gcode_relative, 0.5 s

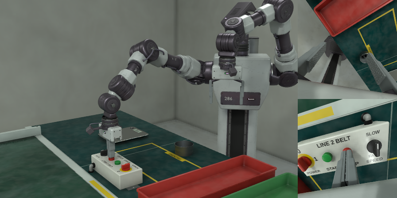R 560 -509 816, 0 0 -100, -71 -71 0, 0. L 440 -70 1037, 0 0 -100, 0 -100 0, 104. Camera 1876 -83 1385, -95 -20 -23, -20 98 -2

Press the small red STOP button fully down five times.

T1 G91 G1 X-0.7 Y-0.7 Z-6.3
T2 G91 G1 X-0.4 Y0.0 Z0.2
